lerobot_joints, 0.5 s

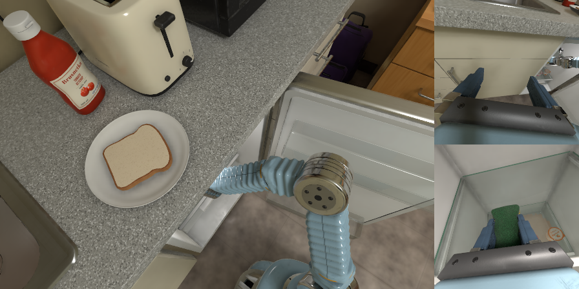R joints 26 20 21 115 51 -24 111, 634 -329 539, 81 -16 -57, -19 -98 0, 47. L joints 6 -44 4 118 19 51 139, 325 246 846, 82 -35 -45, -40 -91 -1, 94. Torso joints 132. Camera 282 -153 1317, 28 -36 -89, -88 -46 -9
{"right_j1.pos": 25.6, "right_j2.pos": 19.6, "right_j3.pos": 21.2, "right_j4.pos": 115.5, "right_j5.pos": 50.7, "right_j6.pos": -24.4, "right_j7.pos": 111.5, "right_grip.pos": 50, "left_j1.pos": 6.3, "left_j2.pos": -44.2, "left_j3.pos": 3.9, "left_j4.pos": 117.7, "left_j5.pos": 18.9, "left_j6.pos": 51.4, "left_j7.pos": 138.5, "left_grip.pos": 100, "t1.pos": 131.6}

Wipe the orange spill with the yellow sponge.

{"right_j1.pos": 32.4, "right_j2.pos": 17.4, "right_j3.pos": 21.5, "right_j4.pos": 115.6, "right_j5.pos": 43.6, "right_j6.pos": -18.7, "right_j7.pos": 115.3, "right_grip.pos": 48, "left_j1.pos": 6.2, "left_j2.pos": -44.2, "left_j3.pos": 3.9, "left_j4.pos": 117.7, "left_j5.pos": 18.9, "left_j6.pos": 51.4, "left_j7.pos": 138.5, "left_grip.pos": 100, "t1.pos": 131.4}
